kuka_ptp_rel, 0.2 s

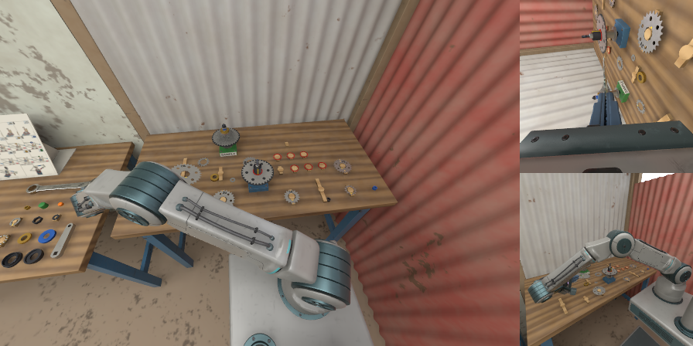R joints -66 60 1 67 -55 105 -131, 431 415 183, 51 -81 -29, -14 26 -96, 1. Torso joints 566. Base. Head -7 52. Camera -2 141 730, 61 -7 -79, -12 -99 0

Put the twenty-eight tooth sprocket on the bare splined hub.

PTP_REL {A1 2.05, A2 -4.74, A3 -0.85, A4 8.82, A5 0.29, A6 -1.91, A7 2.81}
GRIP(0.0)
